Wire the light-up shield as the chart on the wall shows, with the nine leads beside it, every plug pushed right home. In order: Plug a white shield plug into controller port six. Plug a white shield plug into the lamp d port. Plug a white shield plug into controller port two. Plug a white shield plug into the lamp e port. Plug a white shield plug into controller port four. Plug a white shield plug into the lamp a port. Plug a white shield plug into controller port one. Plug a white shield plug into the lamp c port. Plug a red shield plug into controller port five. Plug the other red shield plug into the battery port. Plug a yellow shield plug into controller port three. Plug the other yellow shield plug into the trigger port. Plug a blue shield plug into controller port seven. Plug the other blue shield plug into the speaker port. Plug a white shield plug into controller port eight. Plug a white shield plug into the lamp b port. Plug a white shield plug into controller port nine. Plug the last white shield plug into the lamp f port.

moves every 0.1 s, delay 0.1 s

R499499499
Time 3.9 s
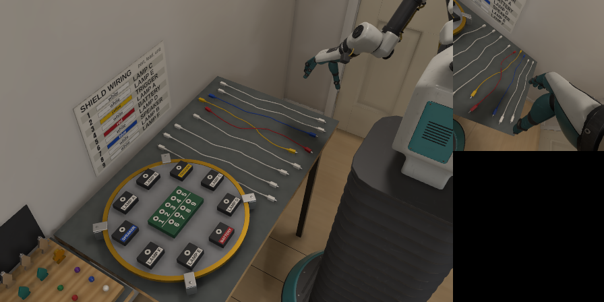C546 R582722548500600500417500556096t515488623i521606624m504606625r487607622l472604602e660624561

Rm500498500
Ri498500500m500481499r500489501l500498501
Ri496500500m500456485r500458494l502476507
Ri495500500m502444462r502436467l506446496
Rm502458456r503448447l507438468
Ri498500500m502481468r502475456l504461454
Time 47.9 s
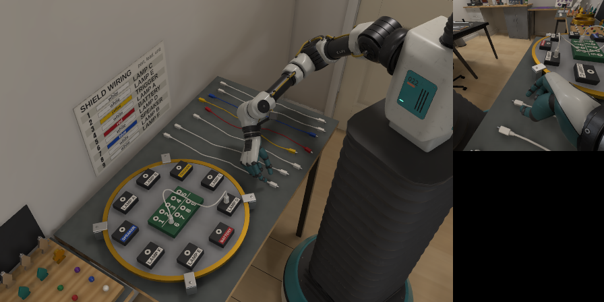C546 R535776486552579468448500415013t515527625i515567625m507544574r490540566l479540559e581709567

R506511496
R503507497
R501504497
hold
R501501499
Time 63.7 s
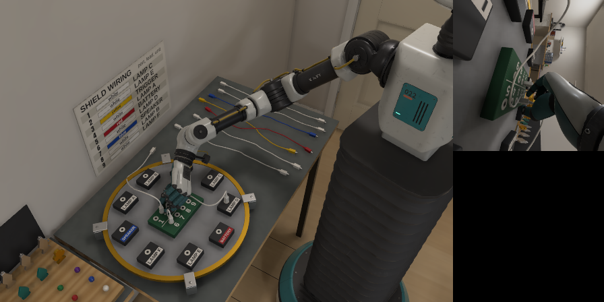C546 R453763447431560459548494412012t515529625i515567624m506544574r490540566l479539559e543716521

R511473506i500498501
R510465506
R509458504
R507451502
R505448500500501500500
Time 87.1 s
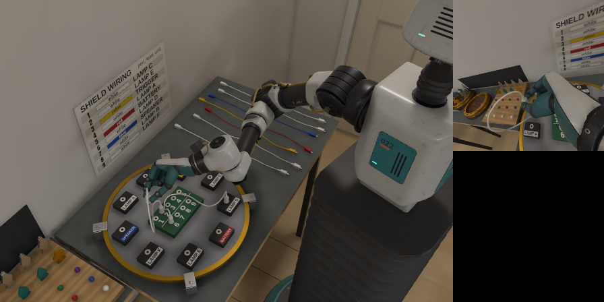C546 R451720423446554435423499563001t516536625i516558626m507545563r490543556l478542551e535710505

hold
R501499497
R504499495499499500500
R509498492499497501500
R518496488498495503500
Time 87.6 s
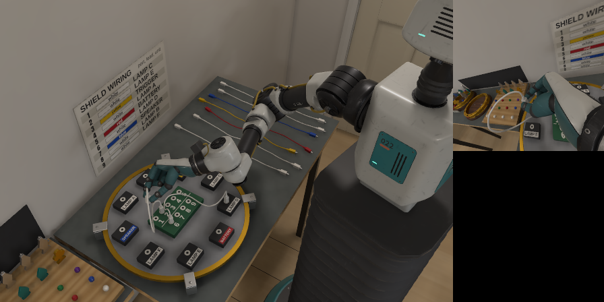C546 R451720422446553435423499563001t516536625i516558626m507545563r490543556l478542551e536711505

R527493483497493504500
R537488479495491507500
R542485477495490508500
R538487479496490508500
R528492482499492506500t502516494i502485494
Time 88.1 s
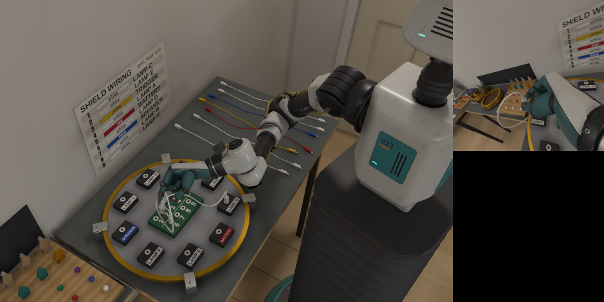C546 R464716415450545426416496554001t516536625i516558626m507545563r490543556l478542551e549720502

R516501486502492502500t502518493i502483493
R509508489505492498500t502516494i502485494
R503515494508492493500t502513496i502488496
R500520498510493490500
R501524501510494489500
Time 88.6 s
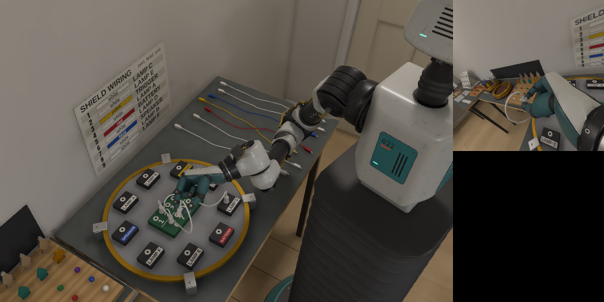C546 R472717410459547422410493543000t516536624i516558626m507545563r490543556l478542551e557725498

R503528501509496491500
R502535501506497494500
R500542499504499496500
R499547499
R500549498
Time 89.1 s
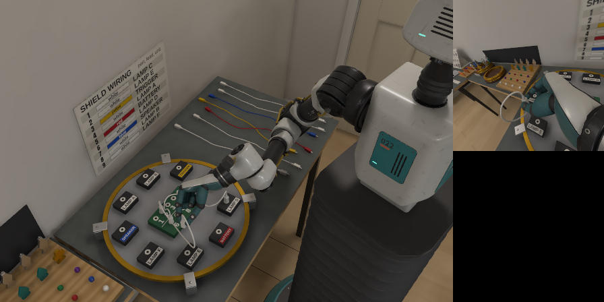C546 R473733411471561426407500536000t516536625i516558626m507545563r490543556l478542551e557724500

R501547498
R502543498
R502533498
R501525499
R501515499
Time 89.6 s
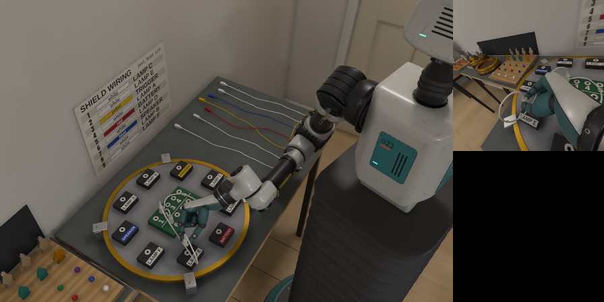C546 R473754411471561427407500537000t516536625i516558626m507545563r490543556l478542551e569731491

R500508499
hold
R500500498
Rt501512496i502487496
hold
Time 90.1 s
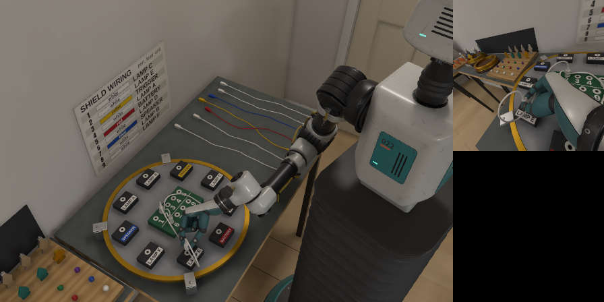C546 R473758411471561426407500537000t516536625i516558626m507545563r490543556l478542551e571731489

hold
hold
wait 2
R501500500502500500500
R501502501504500500500
R502503502506500501500
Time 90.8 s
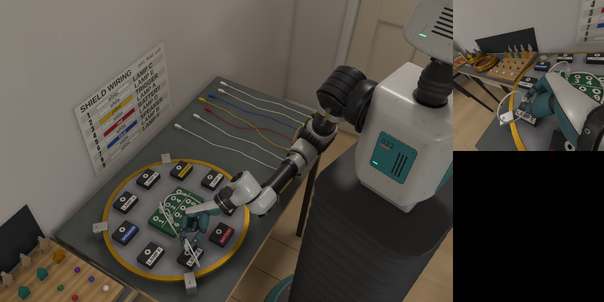C546 R473759411471562427407500537000t516536624i516558626m507545563r490543556l478542551e571731489

R502504501506500501500
R502505500
R501505499
R500503499
R499502498
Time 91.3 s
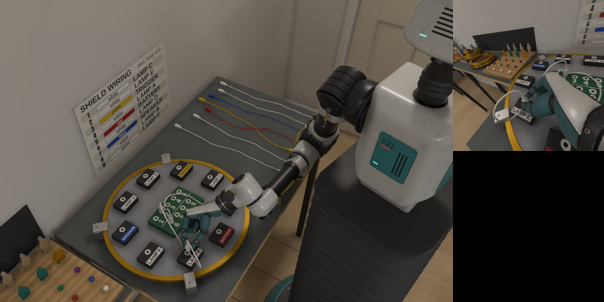C546 R474761412471566431407497536000t516536624i516558626m507545563r490543556l478542551e572732487

R498501497
R497500495
R496499495
R495499494
R494499493
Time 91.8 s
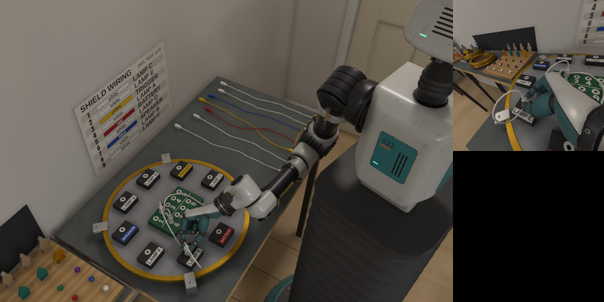C546 R473762411471566431407497536000t516536624i516558626m507545563r490543556l478542551e572733486

R494499493t500512496
R495499493
R495499493
R496499494
R497499495
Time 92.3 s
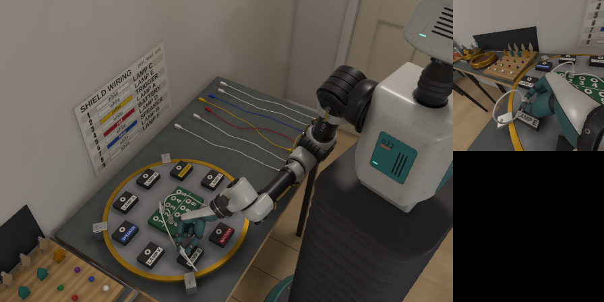C546 R470762408471566431407497536000t516537624i516558626m507545563r490543556l478542551e570734482

R499498498
R501497500
R503496502
R506495504
R507495505
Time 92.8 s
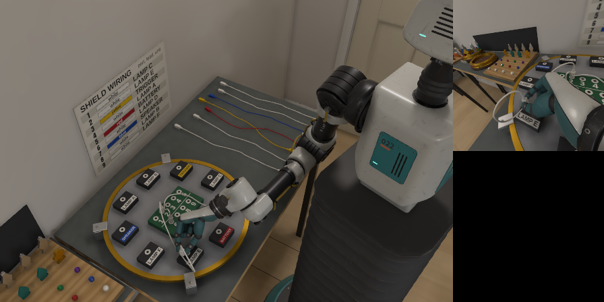C546 R470761408471566431407497536000t515537624i516558626m507545563r490543556l478542551e570735482

R507495506
R505495504
R504496503
R503498501
hold
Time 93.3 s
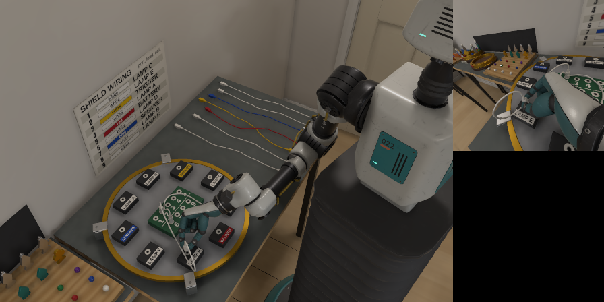C546 R473760411471566431407497536000t515537624i516558626m507545563r490543556l478542551e571733486

hold
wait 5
R500500499499499501500
R500502499498499502500
R500505499497500502500
R500507499497500501500
